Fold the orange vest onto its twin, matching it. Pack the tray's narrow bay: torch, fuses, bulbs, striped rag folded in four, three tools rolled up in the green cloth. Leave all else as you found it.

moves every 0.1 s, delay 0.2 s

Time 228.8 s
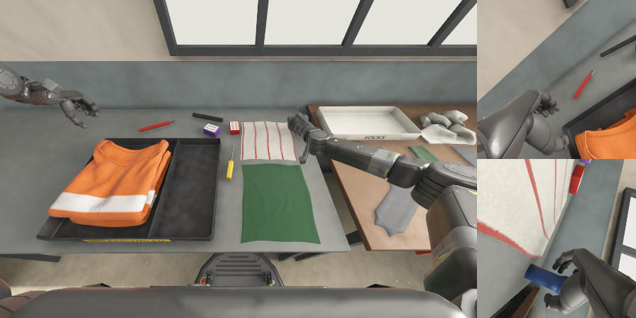C553 R573621399553538576418500557047t515515624i524577625m506577625r490540566l478539560e612573291 L367589366500600500500500400050t515486624i521421626m504420625r488420621l472418609e368542264 E500550

Rt500504500i500496500m500496500
Rt499504500i500496500m500496500
Rt499504500i500496500m500496500
Rt500504500i500496500m501496500
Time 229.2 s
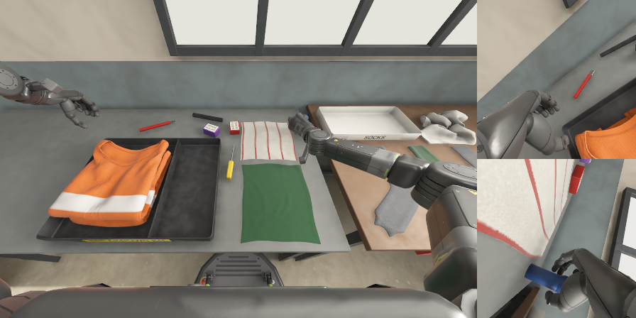C553 R573621399553538576418500557037t516520624i524572625m506572625r490540566l478539560e612573291 L367589366500600500500500400050t515486624i521421626m504420625r488420621l472418609e368542264 E500550

Rt500504500i500496500m501496500
Rt500499500i500501500m500496500
Rt501505499i500499499m500498499
Rt502516496i499494498m499494497r500500498l501500498
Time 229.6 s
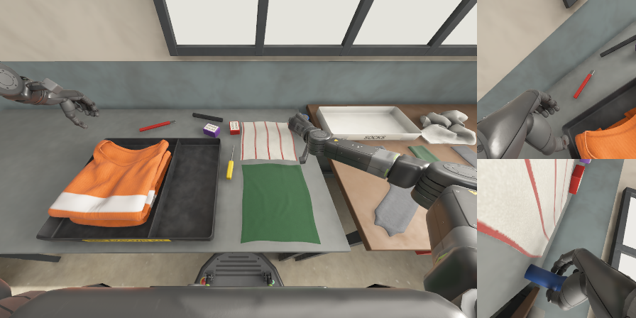C553 R573621399553538576418500557030t515523625i524568625m507567625r490540566l478539560e612573291 L367589366500600500500500400050t515486624i521421626m504420625r488420621l472418609e368542264 E500550

Rt503527492i499488497m499490496r500500497
Rt503528491i498487497m499488495r500500497l501500497
Rm500487495r500500497
Rt502526491i498486496r500500497l501500497
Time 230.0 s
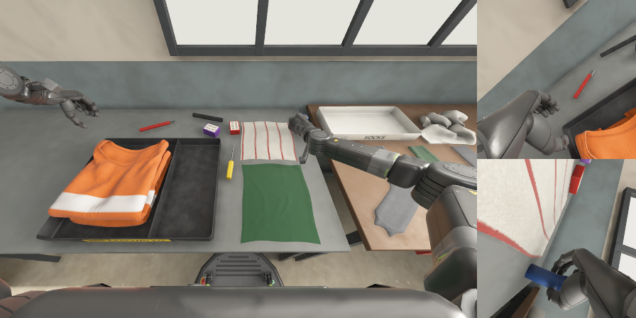C553 R573621399553538576418500557026t515526624i524567625m506567625r490540563l479539557e612573291 L367589366500600500500500400050t515486624i521421626m504420625r488420621l472418609e368542264 E500550

Rr500500497
Rr500500497l500500498
Rr500501497l500500498
hold
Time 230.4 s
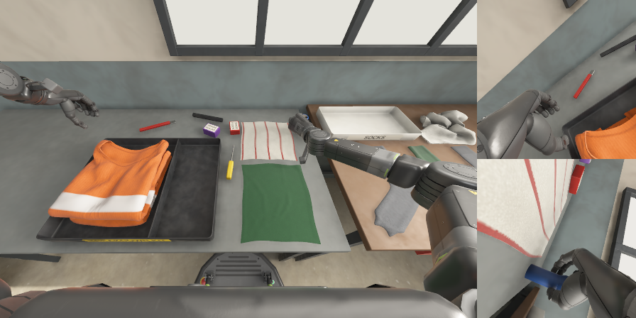C553 R573621399553538576418500557026t515526624i523567625m507567625r490540560l479539555e612573291 L367589366500600500500500400050t515486624i521421626m504420625r488420621l472418609e368542264 E500550

Rr500501498l500501498
hold
hold
Rr499501499l500501499
hold
hold
Rr500502499l500501500
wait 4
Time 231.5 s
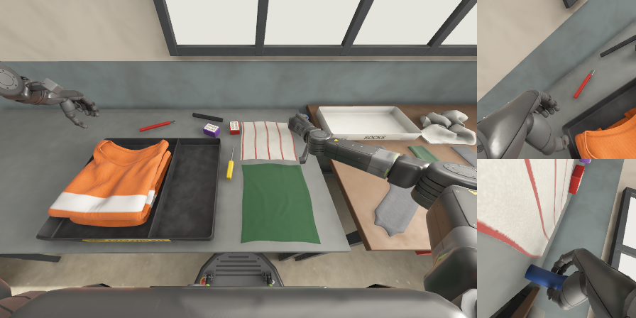C553 R573621399553538576418500557026t515526624i523567625m507567625r490543556l478542551e612573291 L367589366500600500500500400050t515486624i521421626m504420625r488420621l472418609e368542264 E500550

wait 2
R500493499
R500486499
R500476499
R499470497
R494463494499501501500
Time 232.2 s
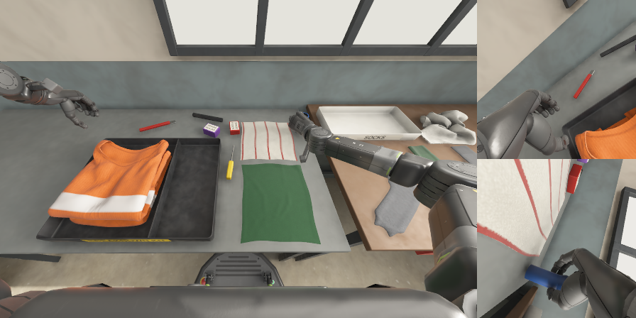C553 R573618399553538576418500557026t515526624i523567625m507567625r490543556l478542551e613572291 L367589366500600500500500400050t515486624i521421626m504420625r488420621l472418609e368542264 E500550

R486461490497502502500e503474505
R474467487494503504500e497475510
R465475485491505506500
R459481485489506509500
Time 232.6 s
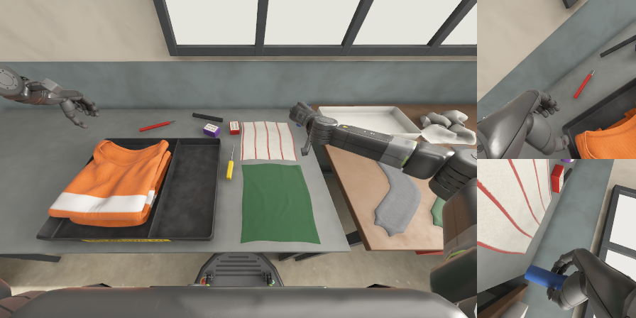C553 R569605396553541574419500558026t515526624i523567625m507567625r490543556l478542551e615564291 L367589366500600500500500400050t515486624i521421626m504420625r488420621l472418609e368542264 E500550

R457484485488507509500
R457486485488507510500
R456488485489507511500e475491521
R457490485489508511500
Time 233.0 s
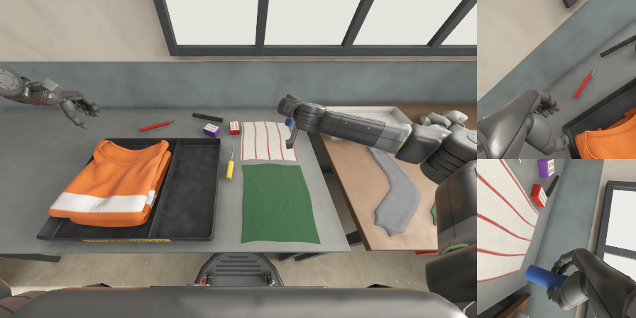C553 R551598389553559560425500566026t515526624i523567625m507567625r490543556l478542551e607557300 L367589366500600500500500400050t515486624i521421626m504420625r488420621l472418609e368542264 E500550

R458492486489508511500
R458494487489508512500
R459497489489509512500
R460498489490509513500
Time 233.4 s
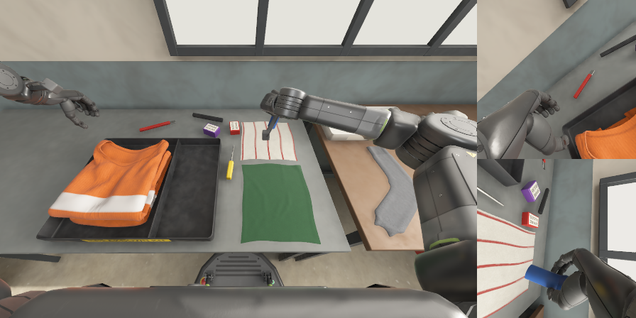C553 R535596384549573547431500573026t515526624i523567625m507567625r490543556l478542551e599555306 L367589366500600500500500400050t515486624i521421626m504420625r488420621l472418609e368542264 E500550

R462499490490510513500e470500513
R464499491491510513500
R465499492492510514500
R466500492493510514500
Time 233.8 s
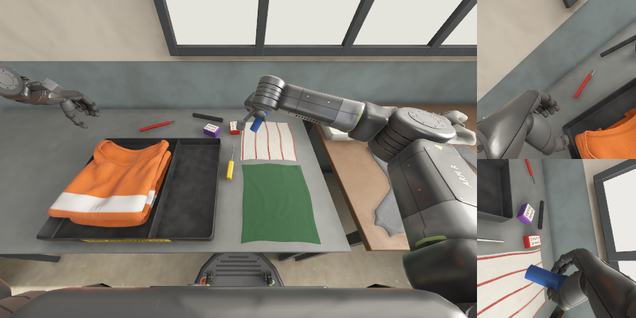C553 R519596379540587529442500581026t515526624i523567625m507567625r490543556l478542551e587556311 L367589366500600500500500400050t515486624i521421626m504420625r488420621l472418609e368542263 E500550

R467500492494511514500
R468501492495511514500
R467502492495511515500
R468503493495510515500e478508503
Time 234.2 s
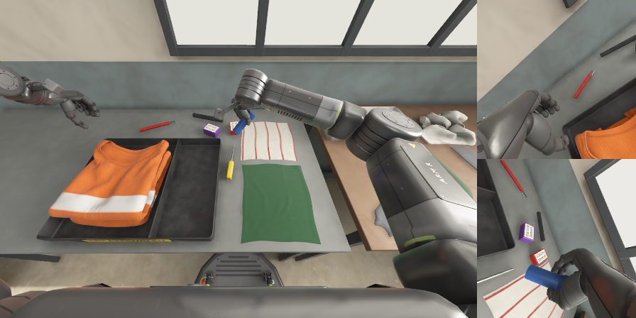C553 R503597376524596514456498590026t515526624i523567625m507567625r490543556l478542551e575559315 L367589366500600500500500400050t515486624i521421626m504420625r488420621l472418609e368542264 E500550

R467503493496510515500e479508502
R467503492497510515500
R466504491498511515500
R465506491498511516500
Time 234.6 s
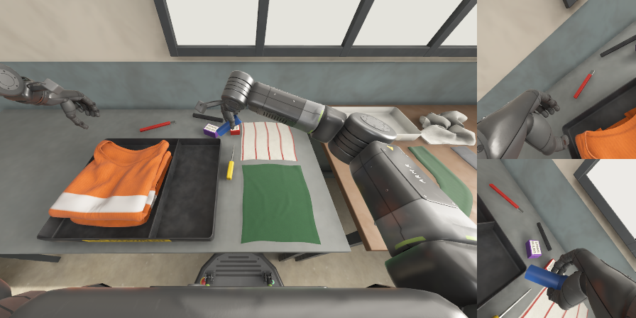C553 R490599373507600506468497595026t515526624i523567625m507567625r490543556l478542551e569562316 L367590366500600500500500400050t515486624i521421626m504420625r488420621l472418609e368542264 E500550

R463507491499510516500
R461509491500510515500
R460511490500510514500e473515496
R462517490501508513500e474517494
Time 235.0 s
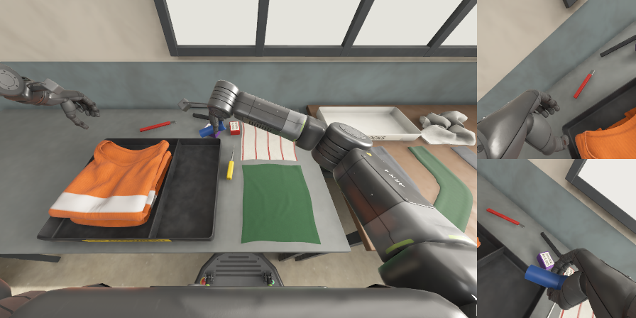C553 R473603369484599504485493599026t515526624i523567625m507567625r490543556l478542551e558570315 L368590366500600500500500400050t515486624i521421626m504420625r488420621l472418609e368542264 E500550

R466524491502507511500e477514494
R472526492502505508500e482505497
R478523494502504506500e485496500
R485517496501503505500e489492502
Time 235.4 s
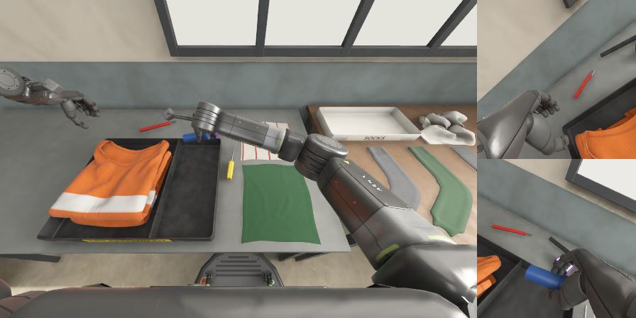C553 R459610367471596507496491599026t515526624i523567625m507567625r490543556l478542551e551575313 L368590366500600500500500400050t515486624i521421626m504420625r488420621l472418609e369542264 E500550

R490512497501502503500e491493501
R496506498e494495501
Re496497500
hold
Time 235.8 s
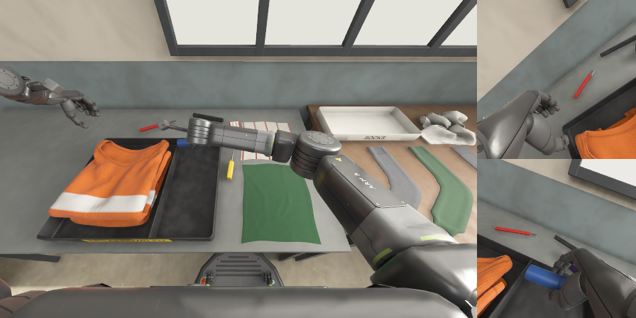C553 R453617365467594510500490599026t515526624i523567625m507567625r490543556l478542551e547573313 L368589366500600500500500400050t515486624i521421626m504420625r488420621l472418609e369542264 E500550

R501498499
hold
R500499499500500501500
R500501499
R501504499
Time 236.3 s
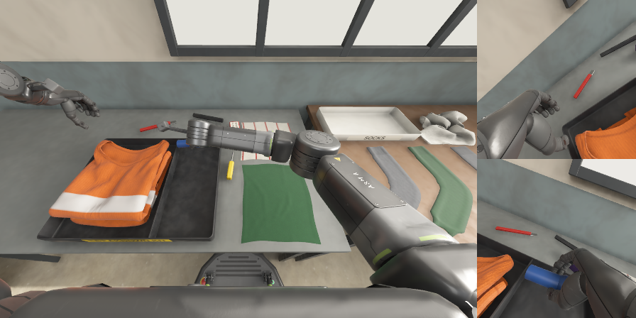C553 R452618365466594510500489599026t515526624i523567625m507567625r490543556l478542551e546573313 L368590366500600500500500400050t515486624i521421626m504420625r488420621l472418609e369542264 E500550

R501508499
R500511499
R499513498
R499513498
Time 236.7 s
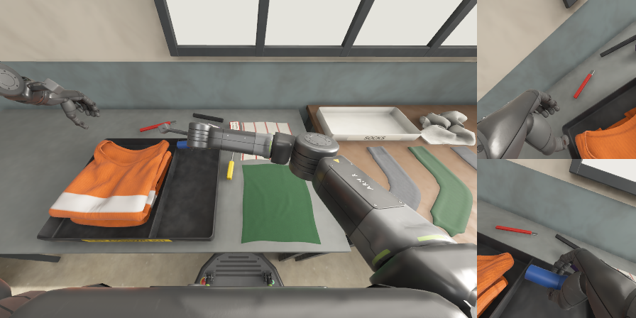C553 R452621365466594510500489599026t515526624i523567625m507567625r490543556l478542551e546574313 L368590366500600500500500400050t515486624i521421626m504420625r488420621l472418609e369542264 E500550

R500511499
R500509499
R500507499
hold
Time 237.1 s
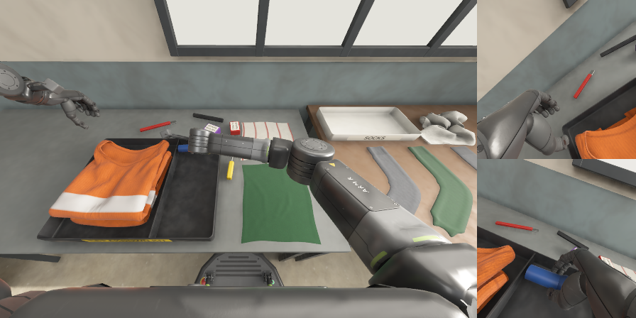C553 R452626365466594510500489599026t515526624i523567625m507567625r490543556l478542551e545577312 L368590366500600500500500400050t515486624i521421626m504420625r488420621l472418609e369542264 E500550

R501500499
hold
Rt504525492i499486496
hold
R501499499
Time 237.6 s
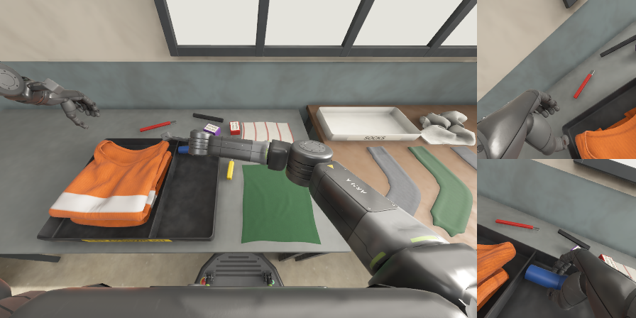C553 R452628365466594510500489599026t515526624i523567625m507567625r490543556l478542551e544578311 L368590366500600500500500400050t515486624i521421626m504420625r488420621l472418609e369542264 E500550

R501500499
R501502499
R501502499
R501503499
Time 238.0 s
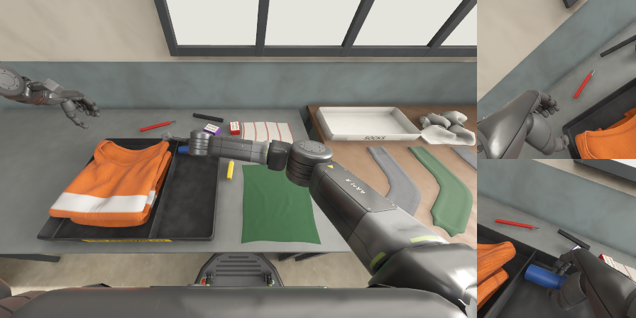C553 R452628365466594510500489599026t515526624i524567625m507567625r490543556l478542551e544578311 L368590366500600500500500400050t515486624i521421626m504420625r488420621l472418609e369542264 E500550

R501502499
R501503499500500499500
R501502499e497498500
R501503499e497498501
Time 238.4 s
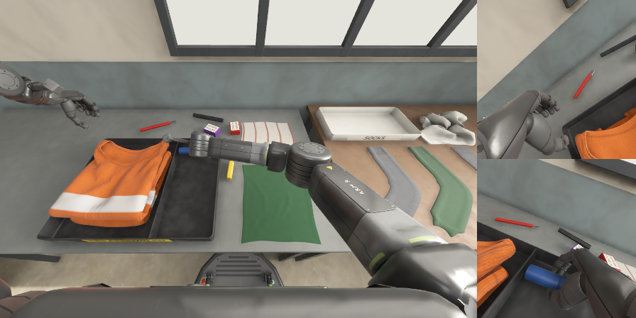C553 R452630365466594510500489599026t515526624i524567625m507567625r490543556l478542551e544579311 L368590366500600500500500400050t515486624i521421626m504420625r488420621l472418609e369542264 E500550

R502502499
R502503499
R501498499
hold
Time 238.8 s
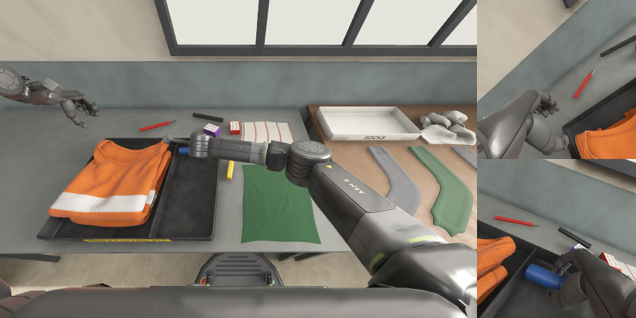C553 R452630365466594510500489599026t516526624i525567625m507567625r490543556l478542551e544578311 L368589366500600500500500400050t515486624i521421626m504420625r488420621l472418609e368542264 E500550

hold
hold
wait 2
R501499499t501516496i498491498m499492498
Rt500503500i500498500m500499500
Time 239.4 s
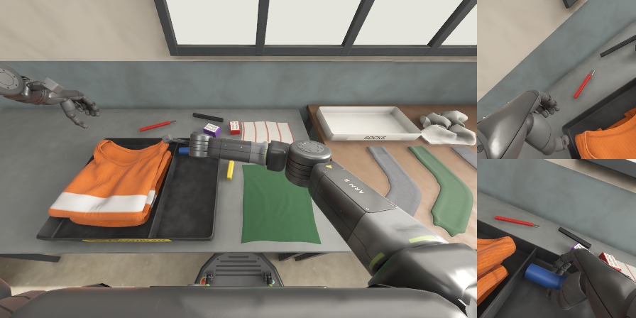C553 R452630365467594510500490599026t516526624i525567625m507567625r490543556l478542551e544578311 L368589366500600500500500400050t515486624i521421626m504420625r488420621l472418609e369542264 E500550

Rt500499500i500501500m500501500
Rt500499500i500502500m500502500
Rt500499500i500502500
Rt500498500i500502500m500502500
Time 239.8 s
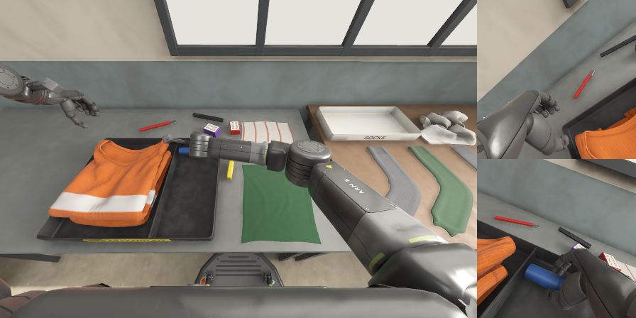C553 R452630365467594510500489599029t516524625i524568625m507568625r490543556l478542551e544578311 L368589366500600500500500400050t515486624i521421626m504420625r488420621l472418609e369542264 E500550

Rt500493500i500507500m500507500r500498502l500499502
Rr500499504
Rm500506500r500497504l501498505
Rt499499500m500505500r500499506l501499504
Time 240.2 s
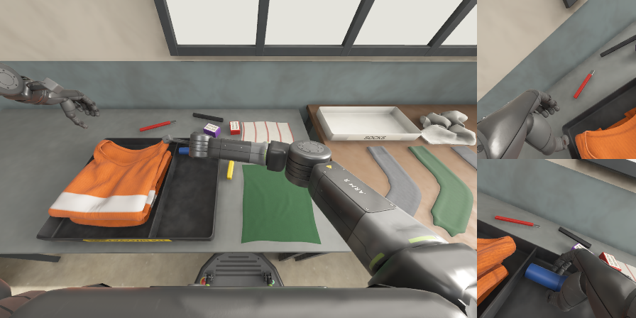C553 R452630365467594510500490599040t516518625i524575625m507572625r490542558l478541553e543578311 L368589366500600500500500400050t515486624i521421626m504420625r488420621l472418609e369542264 E500550

Ri499500500m499505500r500499503l500500503
Rm499506500r500500502l500500502
Rr500500502l500500502
Rm500506500
Rr500500502
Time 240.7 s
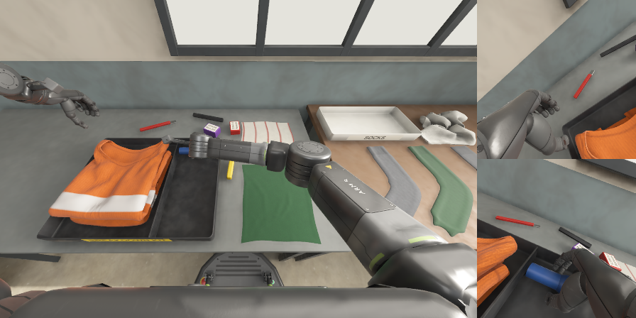C553 R451630365467594510500489599043t515517625i523576625m506575625r490540564l478540558e543578311 L368589366500600500500500400050t515486624i521421626m504420625r488420621l472418609e369542264 E500550

Rm500506501r500500502
Rm500506501r500500502l501499501
Rm500507501r500500502
hold
hold
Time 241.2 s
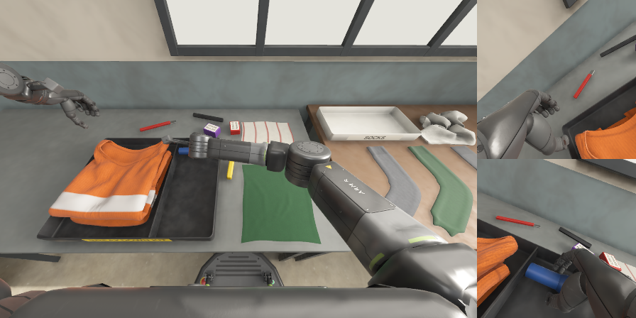C553 R451630365467594510500489599044t515517625i523576625m506576625r490540565l478540559e543578311 L368589366500600500500500400050t515486624i521421626m504420625r488420621l472418609e369542264 E500550

R503496502
R503492502
R503486502499500500500
R503481502m501505500r500500499
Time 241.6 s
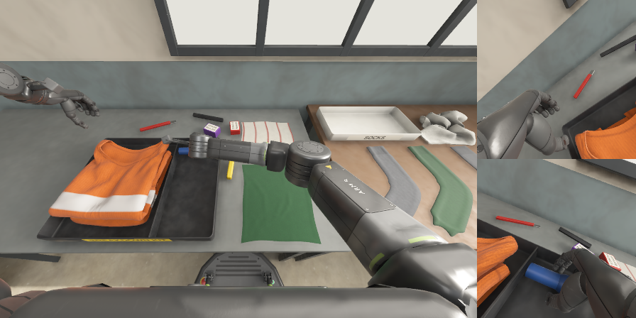C553 R451630365467594510500489599044t515517625i523576625m506577625r490540567l479539559e544578311 L368589366500600500500500400050t515486624i521421626m504420625r488420621l472418609e369542264 E500550

R503476502500501499500
R503473501500501497500m500503500
R503475500500500496500m500498500
R503478501500500496500m500495500
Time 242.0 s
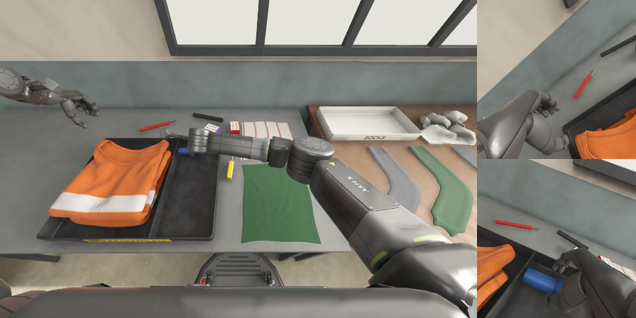C553 R452623365468594510501490599047t515517625i523576625m507581625r490540566l479539559e544574313 L368589366500600500500500400050t515486624i521421626m504420625r488420621l472418609e369542264 E500550

R504484501500500497500
R503488501500500497500e496489502
R503493500e497492502
hold
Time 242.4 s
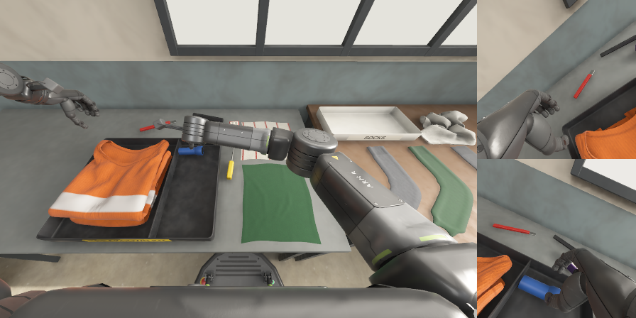C553 R453616366472596510500490599045t515517625i523576625m507577625r490540566l479539559e544571314 L368589366500600500500500400050t515486624i521421626m504420625r488420621l472418609e369542264 E500550

hold
hold
R504497502t500497500i500503500m500503500
R508495506500500499500t500492500i500509500m500508500
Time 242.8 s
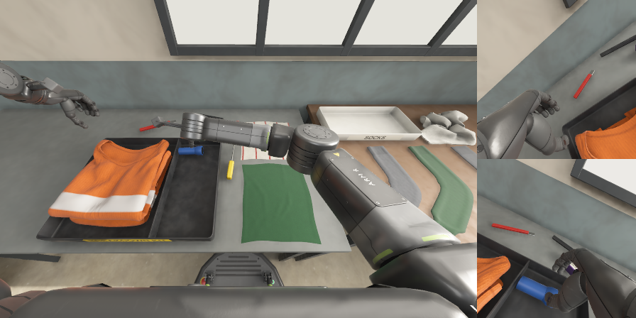C553 R454614366474596510500490599044t515517625i523576625m507577625r490540566l479539559e544568314 L368589366500600500500500400050t515486624i521421626m504420625r488420621l472418609e369542264 E500550

R513492510500500497500t500486500i500514500m500513500
R516491513500500496500t500483500i500516500m500516500
R521491518499499496500t500483500i500513501m500517500
R525491521499499495500i500510500
